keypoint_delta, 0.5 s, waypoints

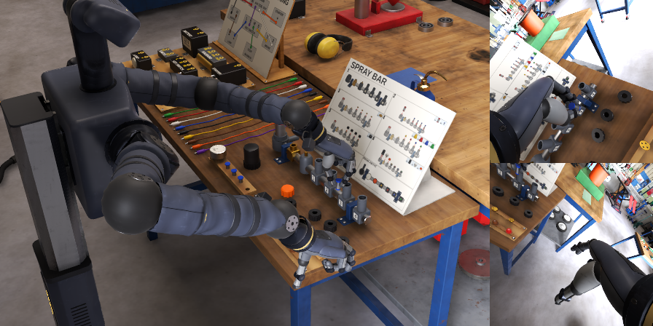R 112 963 1039, 0 100 0, 89 0 45, 96, tips 15 -12 123, 24 105 124, 6 106 125, -10 40 66, -22 39 59. L 192 1002 1423, 1 100 0, -100 1 -3, 4, tips 15 -35 124, 24 -54 126, 6 -55 126, -10 -41 60, -21 -40 54. Base. Camera 1985, -3 55 84, 100 5 0

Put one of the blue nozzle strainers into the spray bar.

R500500500500501500500501500t500500500i499500500m500500500r500500500l500500500 L556504471506500501497499498t500495498i499503499m500504498r500500500l500500501 B500500500
